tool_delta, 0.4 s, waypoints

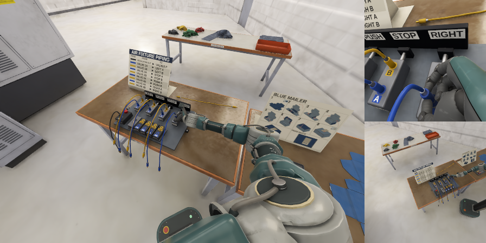R -55 641 556, -76 63 18, 39 21 90, 0, tips 14 36 104, 19 58 108, 6 44 67, -10 40 60, -20 36 57. Base. Head -23 50. Camera 1562, 0 77 63, 100 0 0

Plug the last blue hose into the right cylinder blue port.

R482502508499504498501t507521487i504477483m500500500r500500500l501500500 B500500500 E500499
